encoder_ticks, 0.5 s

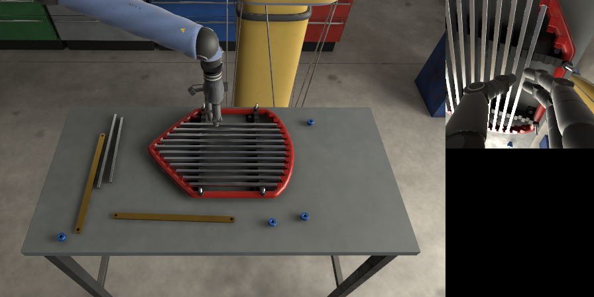R joints 75 55 -116 135 -62 -40 -28, 436 -254 923, 13 4 -99, -97 -18 -13, 12, tips 0 -18 176, 15 16 178, -15 16 178. Torso joints 928. Base. Camera 1266 -232 1881, -59 1 -81, -1 100 1
2898,2671,729,3585,1339,1598,1729,12,0,-18,176,15,16,178,-15,16,178,928,0,0,2048

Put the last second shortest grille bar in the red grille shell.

2930,2827,735,3518,1404,1729,1249,11,0,-18,177,15,16,178,-15,16,178,929,0,0,2048
